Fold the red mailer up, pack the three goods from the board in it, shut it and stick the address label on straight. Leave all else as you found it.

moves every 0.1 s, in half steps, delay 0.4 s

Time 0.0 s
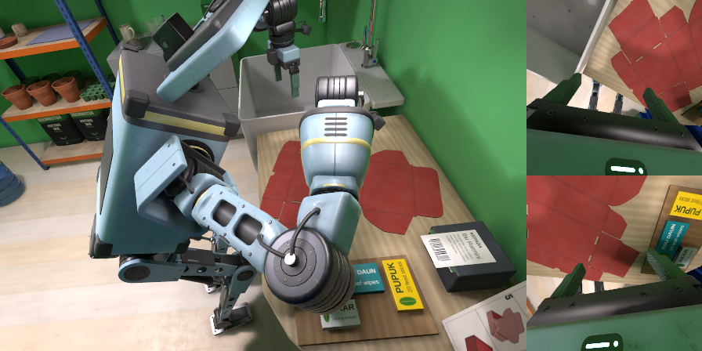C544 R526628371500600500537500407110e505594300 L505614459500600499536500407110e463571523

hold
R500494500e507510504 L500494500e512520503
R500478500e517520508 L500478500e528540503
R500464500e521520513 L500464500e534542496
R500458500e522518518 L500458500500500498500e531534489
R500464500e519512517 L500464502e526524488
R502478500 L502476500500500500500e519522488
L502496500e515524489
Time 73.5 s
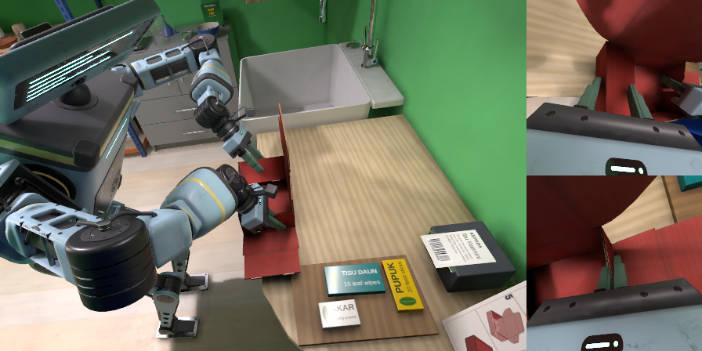C544 R493664368555583500501500400003e441584303 L482652416558576472488474404048e439597508

L511518513537472501500
L501522515534474504500
L499514512528480503477
L500510510518488500500
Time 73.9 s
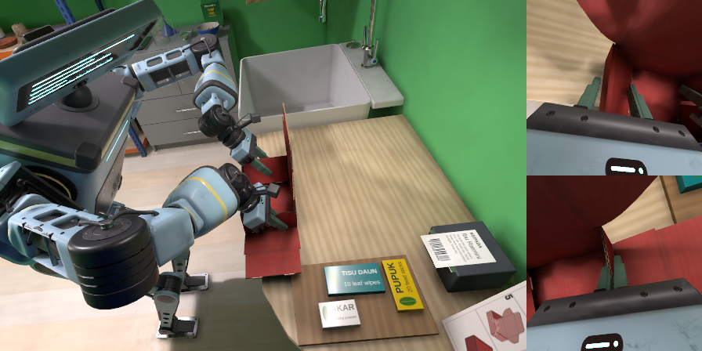C544 R495664368555583499499500400003e442584304 L487656418560579494499493400048e444595498

L500506508506496499460
L502506511502498500490
L502510509503498503490
L503508505505496503490
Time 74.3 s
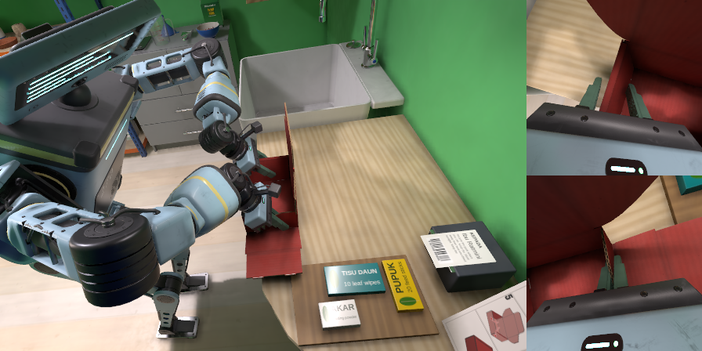C544 R495664368555583499499499400003e442584304 L488659420558578521515515402038e448594483

L501502502504498501474
L502502500502498500500
hold
hold
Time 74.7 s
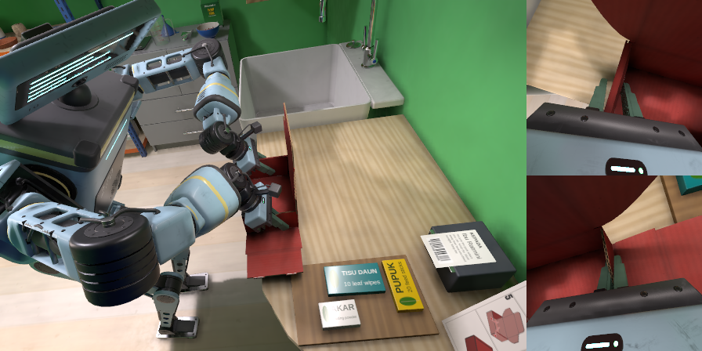C544 R495664368555583499499499400003e442584304 L487660422559578522516516402023e448594484

hold
hold
L505514505508492502508
L505524505
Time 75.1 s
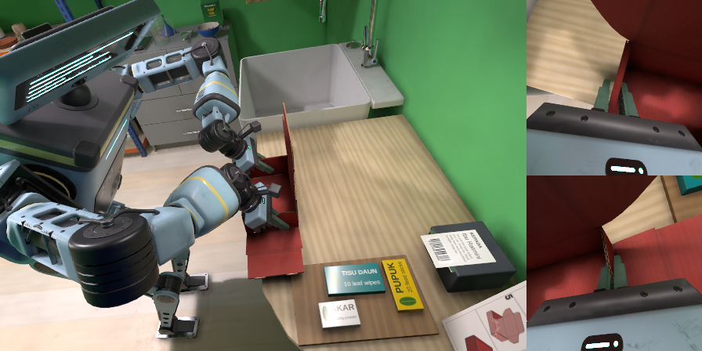C544 R495664368555583499499500400003e442584304 L487659421559578519513514402017e447594485

L505530505e506510477
L505538503504494499508e504512483
L503544503
L504542501504496501508
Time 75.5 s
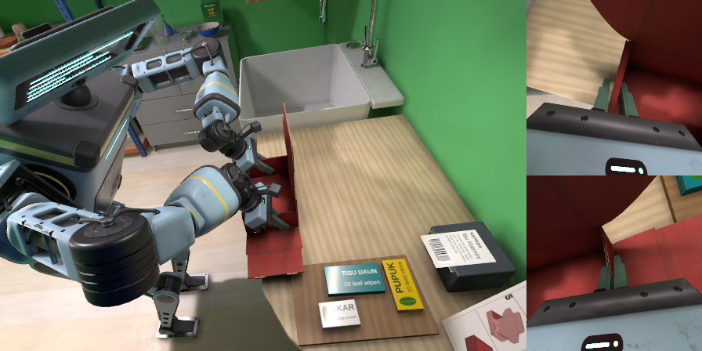C544 R496664368555583499499499400003e442584304 L487660422559579520514514402018e447594485

L504540501
L506536501503496497508
hold
hold
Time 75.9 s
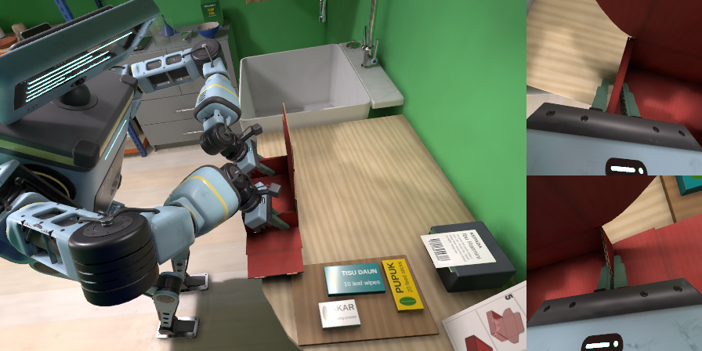C544 R495664368556583499499499400003e442584304 L487662422558579521515515402022e448594484

R500508500501500502500 L509522498496504493492
L508512494485512492500
L508502492480518491500
R500506498501500502522 L508496492480518491493
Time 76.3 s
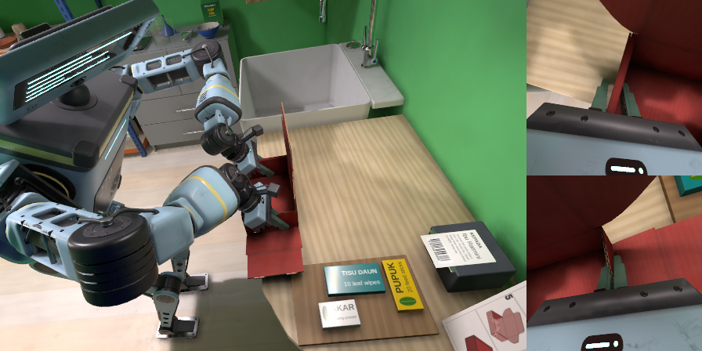C544 R495664368556583499499499400003e442584304 L487663422556580521515515402022e448595484

R498496500 L507496496488512491500
R497494497 L505498497496506493496
hold
L500500498499500498497
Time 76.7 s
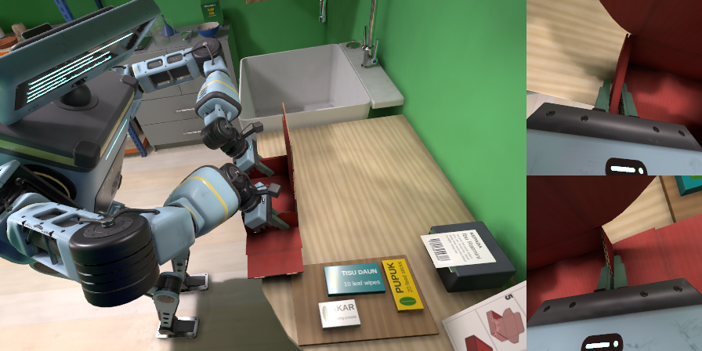C544 R495664368555583499499500400003e442584304 L487662421558581507508504400012e446596489

L500502500499500498497
L500502500499500498497
L500502500498500500497
L500502500498500500497
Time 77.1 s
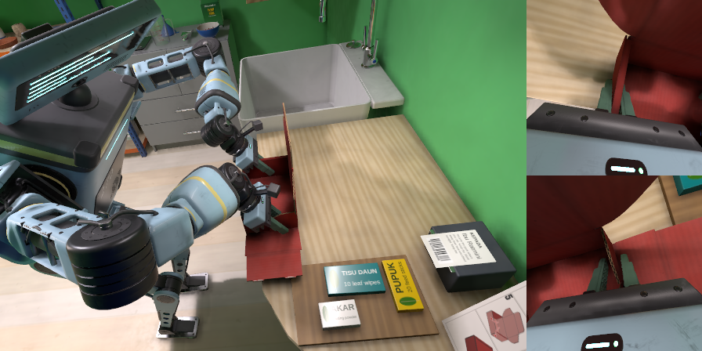C544 R495664368555583499499500400024e441583304 L488662420560580503504500400009e446596493

R500498500 L500500500500500500497
R498492500 L500500498500500500497
R494484501500500498500 L500500498498500500497
R478472499499498498500 L500500498498500500497
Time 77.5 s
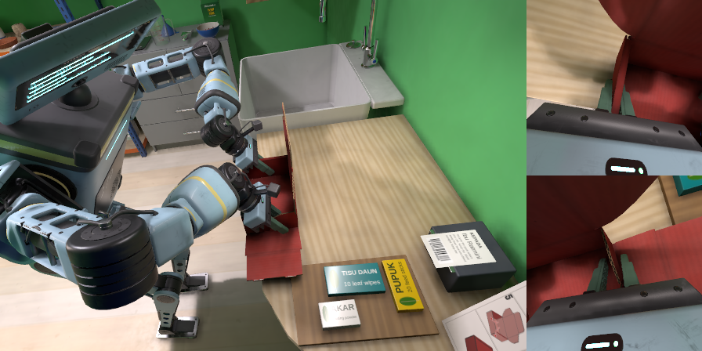C544 R495663368555583499499500400025e441583303 L487662420560580503504500400009e445596493

R459458498499494498500 L500500498498500500497
R441440496501492496500e470462472 L500500498498500500497
R430434491502492499503e461462459 L500500500500500498497
R429448480502494507500e458492444 L500500500500500498497
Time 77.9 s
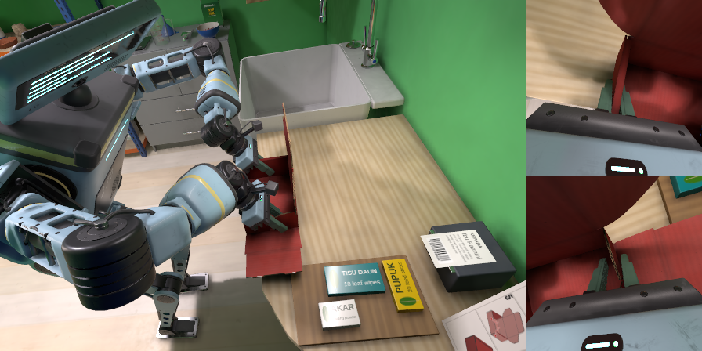C544 R494661368556583500499500400025e441582303 L487662420560580503504500400009e446596493

R432468467504494517506e452508435 L500500500500500500497
R430488448507492529500 L500500500500500500497
R435504439509492531505 L500500500498500500497
R453524439507494520500 L500500500498500500497
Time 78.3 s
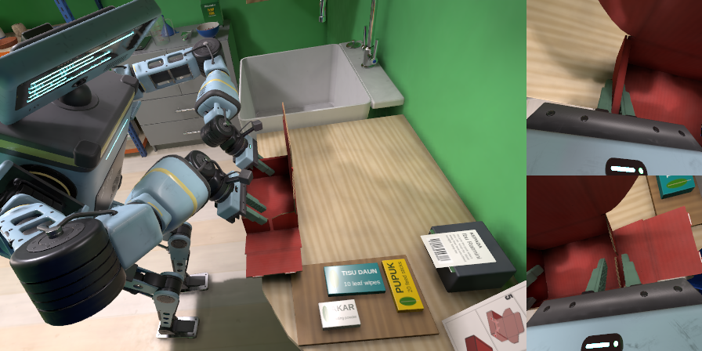C544 R481648367557582503504501400028e434576296 L487662420560580503504500400009e446596493

R477544441506496508507 L500500500
R493566436507498498500 L500502500500500500497
R501578430507498489508 L500500498500500500497
R501582428507498487500 L500500498500500500497
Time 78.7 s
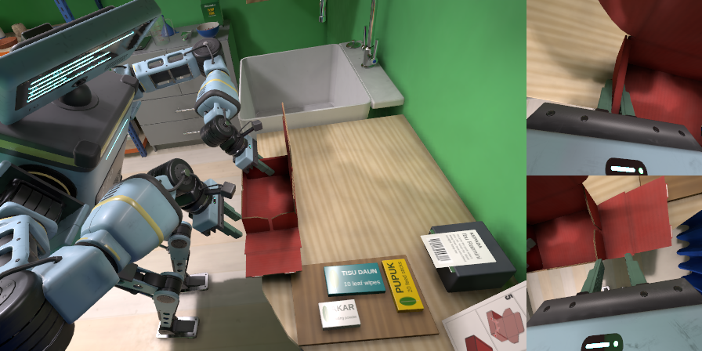C544 R466646356541590511509508401038e421579281 L487662420560580503504500400009e446596493

R506574434507498487503 L500500500500500500497
R515558448506498485500 L500500500500500500497
R528540468505498479500 L500500500500500500497
R548522487505496470500 L500500500498500500497
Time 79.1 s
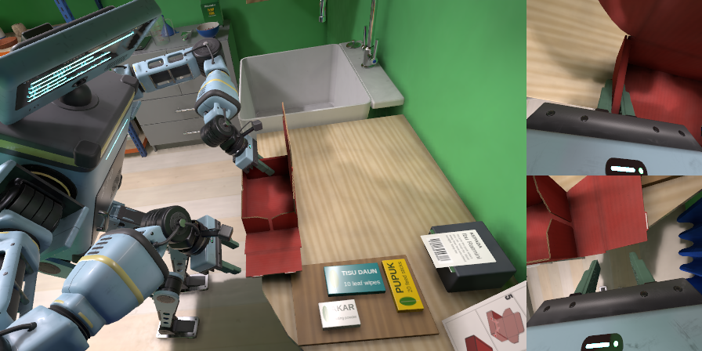C544 R465661342544588516512513401053e407591269 L487662420560580503504500400009e446596493

R556504499506496466500 L500500500498500500497
R542482504503500472500 L502500500500500500497
R521460505502502484500 L500500500500500500497
R508442510502498492500 L500500500500500500497
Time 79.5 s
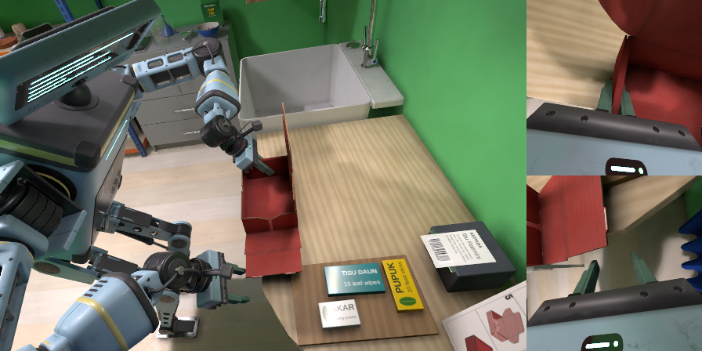C544 R469672333555581521515515402056e396600263 L487662420560580503504500400009e446596493

R500432516506494499500
R500428527512488503500
R500432535515486506500
R501438546517484508500 L500500500500502500497
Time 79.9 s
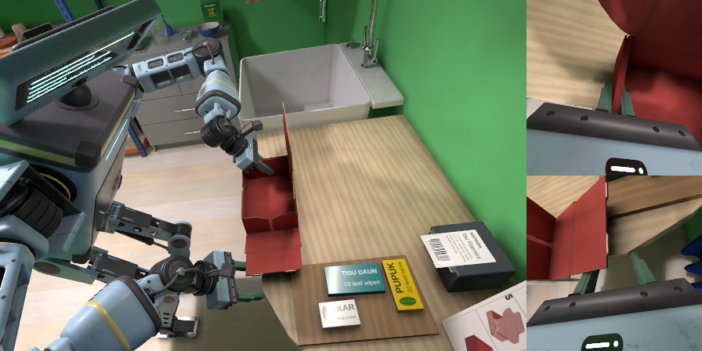C544 R476667333567570523519514403056e396602263 L488662420560580503504500400009e446596493

R503446554516484510500 L500500500500502500497
R507454557514488510500 L500500502500500500497
R516462553510492511500 L500500500500500498497
R534468537504494509500 L500500500
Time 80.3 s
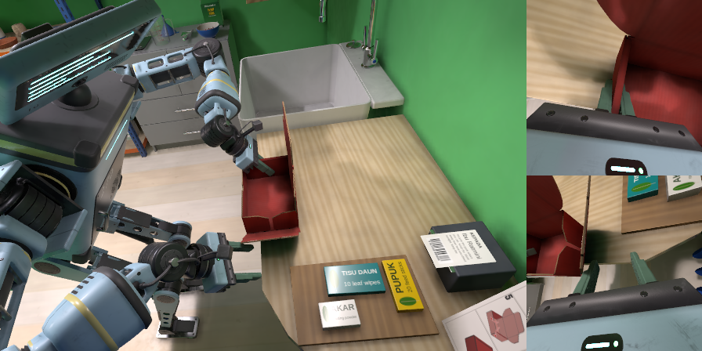C544 R476652339563569535526523406056e393599263 L488662420560580503504500400009e446596493

R548472522502496507500e547466526
R552476513503498505500e541474525
R545480517501500504500e539480524
R526492535e541482526
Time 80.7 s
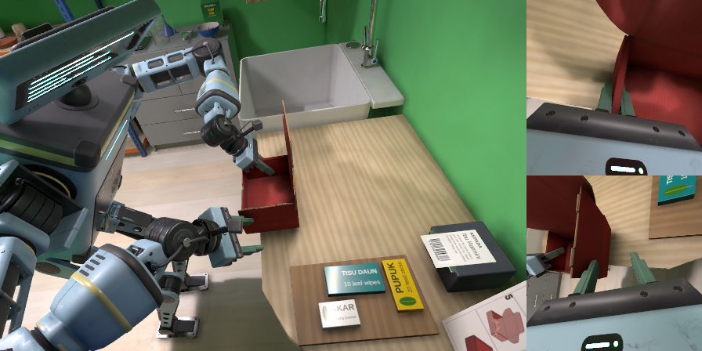C544 R479643351555570546532533411056e400595265 L488662420560580502504499400009e445597493

R508502549500500500497
R499512553
R496522550500500500494
R493532546501500502500
